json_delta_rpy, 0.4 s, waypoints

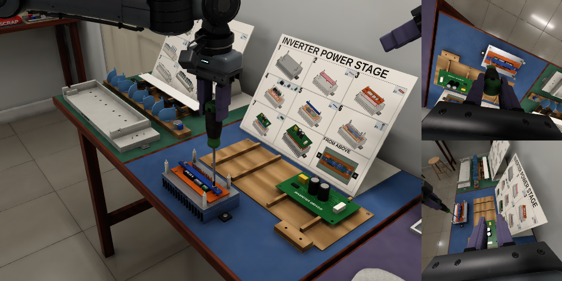R 462 -166 381, 12 76 -64, 99 -16 0, 22. L 231 61 248, 0 2 -100, -6 100 2, 31. Base. Camera -281 -431 601, 62 60 -51, 70 -72 -1

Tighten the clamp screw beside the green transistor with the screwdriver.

{"right": {"position": {"x": -0.1, "y": 0.1, "z": -0.1}, "rotation": {"roll": -0.1, "pitch": 0.0, "yaw": 0.0}}, "left": {"position": {"x": 0.2, "y": 2.4, "z": -1.8}, "rotation": {"roll": 0.5, "pitch": -0.3, "yaw": -53.9}, "grip": 0.24}, "base": {"forward": 0.0, "left": 0.1, "turn_left": 0.0}}
